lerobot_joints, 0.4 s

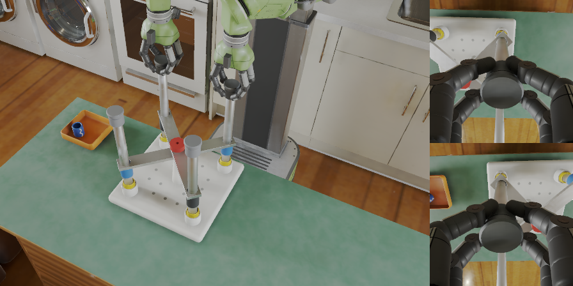R joints -11 13 80 20 118 150 39, 571 -101 347, 0 0 -100, 0 100 0, 6, tips 21 -10 143, 18 13 145, -18 13 145, -18 -15 145. L joints -11 13 81 19 119 149 40, 571 106 348, 0 0 -100, 0 100 0, 9, tips 20 11 145, 18 -14 145, -18 -14 145, -18 15 146. Torso joints 844. Base. Camera 1374 427 1081, -62 -28 -74, -45 89 4
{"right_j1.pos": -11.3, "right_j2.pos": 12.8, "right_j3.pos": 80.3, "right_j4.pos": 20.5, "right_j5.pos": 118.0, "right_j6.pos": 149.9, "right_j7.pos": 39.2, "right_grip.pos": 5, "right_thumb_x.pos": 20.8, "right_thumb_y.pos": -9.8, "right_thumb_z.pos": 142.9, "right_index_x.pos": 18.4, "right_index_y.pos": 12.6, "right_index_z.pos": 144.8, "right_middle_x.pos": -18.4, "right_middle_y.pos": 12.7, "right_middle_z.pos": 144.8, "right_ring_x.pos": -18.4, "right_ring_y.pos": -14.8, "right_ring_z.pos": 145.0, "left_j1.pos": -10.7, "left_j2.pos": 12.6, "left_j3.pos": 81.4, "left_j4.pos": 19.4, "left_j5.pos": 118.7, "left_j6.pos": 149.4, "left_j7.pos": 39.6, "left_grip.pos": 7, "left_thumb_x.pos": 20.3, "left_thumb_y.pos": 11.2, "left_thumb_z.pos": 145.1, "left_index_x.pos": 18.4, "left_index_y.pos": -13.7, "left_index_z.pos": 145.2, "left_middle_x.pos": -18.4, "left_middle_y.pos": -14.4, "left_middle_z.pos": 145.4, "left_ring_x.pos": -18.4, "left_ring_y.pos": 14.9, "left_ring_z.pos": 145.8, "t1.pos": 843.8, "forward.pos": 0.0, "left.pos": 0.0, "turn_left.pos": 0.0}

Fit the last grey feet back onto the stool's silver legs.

{"right_j1.pos": -11.3, "right_j2.pos": 11.3, "right_j3.pos": 77.0, "right_j4.pos": 24.2, "right_j5.pos": 120.1, "right_j6.pos": 147.3, "right_j7.pos": 41.3, "right_grip.pos": 0, "right_thumb_x.pos": 18.3, "right_thumb_y.pos": 13.2, "right_thumb_z.pos": 128.9, "right_index_x.pos": 18.4, "right_index_y.pos": -26.3, "right_index_z.pos": 117.9, "right_middle_x.pos": -18.4, "right_middle_y.pos": -25.1, "right_middle_z.pos": 118.8, "right_ring_x.pos": -18.4, "right_ring_y.pos": 25.3, "right_ring_z.pos": 119.1, "left_j1.pos": -10.6, "left_j2.pos": 11.1, "left_j3.pos": 78.1, "left_j4.pos": 23.1, "left_j5.pos": 120.8, "left_j6.pos": 146.9, "left_j7.pos": 41.5, "left_grip.pos": 0, "left_thumb_x.pos": 18.5, "left_thumb_y.pos": 2.0, "left_thumb_z.pos": 140.9, "left_index_x.pos": 18.4, "left_index_y.pos": 2.3, "left_index_z.pos": 138.2, "left_middle_x.pos": -18.4, "left_middle_y.pos": 1.7, "left_middle_z.pos": 138.4, "left_ring_x.pos": -18.4, "left_ring_y.pos": -3.1, "left_ring_z.pos": 137.8, "t1.pos": 843.9, "forward.pos": 0.1, "left.pos": 0.0, "turn_left.pos": 0.0}
